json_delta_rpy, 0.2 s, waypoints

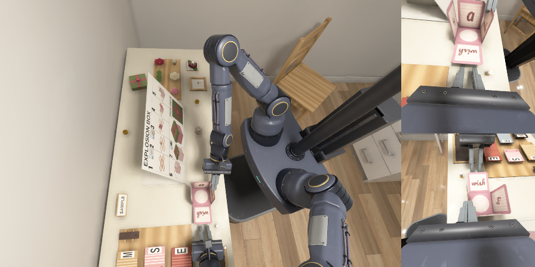R 388 30 77, 28 66 -69, 95 -30 11, 0. L 476 173 30, -20 -68 -71, -96 28 0, 18. Base. Camera 567 146 923, -22 -39 -89, -94 32 9

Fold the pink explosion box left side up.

{"right": {"position": {"x": -1.4, "y": -6.5, "z": -0.4}, "rotation": {"roll": 4.8, "pitch": -1.1, "yaw": 0.0}}, "left": {"position": {"x": -3.2, "y": -10.4, "z": 0.2}}, "base": {"forward": 0.1, "left": 0.0, "turn_left": 0.0}}
